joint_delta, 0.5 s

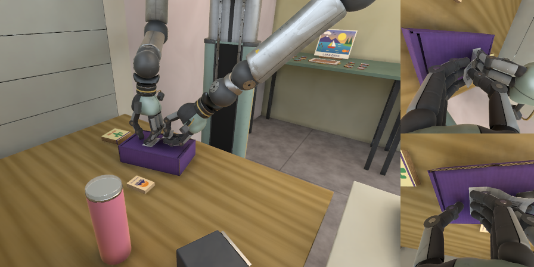R joints -11 10 -23 100 -4 -87 -63, 354 -141 78, 3 -8 -100, -2 100 -8, 12, tips 0 -16 145, 23 14 146, 0 14 146, -23 14 146. L joints 57 24 -124 89 -2 -3 -128, 351 -55 94, 2 -71 -70, 2 -70 71, 1, tips 0 10 144, 23 -4 144, 0 -9 147, -23 -4 144. Torso joints 782. Base. Camera 986 282 464, -84 -31 -45, -35 94 2

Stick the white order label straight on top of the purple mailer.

R503503494490502504503507t500500500i500505503m500506502r500506502 L537468503524401424560518t500507501i500490502m500489499r500490502 B500500500
